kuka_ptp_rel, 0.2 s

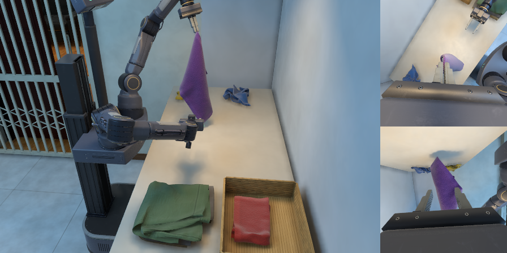R joints 53 53 60 105 10 47 77, 449 -75 188, 0 95 -31, -100 0 0, 52. L joints 35 21 90 52 -40 110 -34, 435 219 551, 33 -30 -89, -86 -48 -16, 3. Torso joints 485. Base. Camera 582 -1415 973, -10 85 -52, 99 10 -1

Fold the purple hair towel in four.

L: GRIP(2.1)
